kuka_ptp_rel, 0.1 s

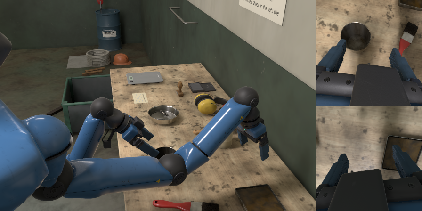R joints 27 66 64 0 -113 0, 686 -525 148, 28 -14 -95, -45 -89 0, 94. L joints -49 42 112 -4 -110 2, 482 -227 162, 51 -49 -71, -70 -72 0, 94. Torso joints 531. Camera -264 -784 812, 72 51 -47, 57 -82 0

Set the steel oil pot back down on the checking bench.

; hold
